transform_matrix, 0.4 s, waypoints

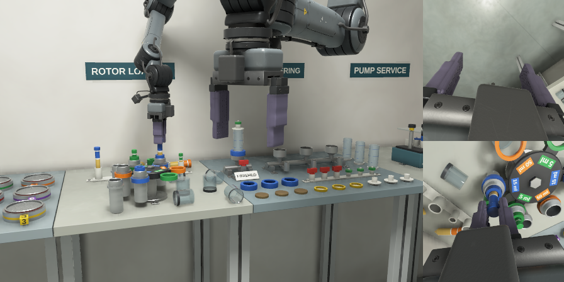R 161 -343 172, 1 -1 -100, 86 52 0, 20. L 505 294 301, 0 0 -100, 0 -100 0, 94. Base. Camera 957 655 394, -71 -68 -18, -69 72 0
right matrix: -0.518 0.855 0.009 0.161 0.855 0.518 -0.015 -0.343 -0.017 0.000 -1.000 0.172; gripper: 0.020
left matrix: 1.000 0.001 0.000 0.505 0.001 -1.000 0.001 0.294 0.000 -0.001 -1.000 0.301; gripper: 0.094
base: 0.000 0.000 0.000

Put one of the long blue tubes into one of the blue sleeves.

right matrix: -0.518 0.855 0.010 0.162 0.855 0.518 -0.015 -0.343 -0.018 0.000 -1.000 0.140; gripper: 0.034
left matrix: 1.000 0.001 0.000 0.505 0.001 -1.000 0.000 0.294 0.000 0.000 -1.000 0.301
